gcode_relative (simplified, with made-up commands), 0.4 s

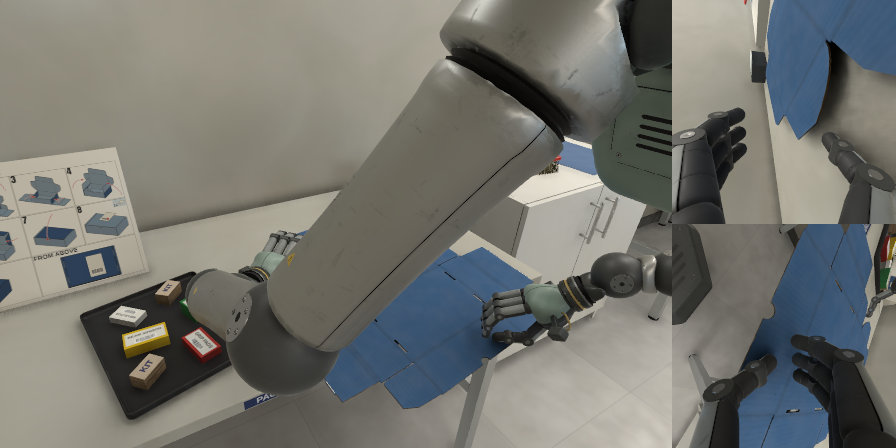R 282 -62 15, 49 51 -71, 49 51 71, 16, tips 0 -17 144, 23 17 146, 0 17 146, -23 17 146. L 606 227 69, 64 -71 -31, -21 23 -95, 88, tips 0 54 145, 23 -52 146, 0 -52 146, -23 -52 146. Base. Camera -91 509 577, 76 -43 -48, -48 -88 2

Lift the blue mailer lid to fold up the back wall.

T1 G91 G1 X-0.3 Y-0.4 Z-4.1 A0.0 B0.0 C0.0 S20.8
T1 M100 (thumb) 0.0 -1.2 0.2
T2 G91 G1 X13.7 Y-31.8 Z0.1 A0.0 B0.0 C0.0 S88.1
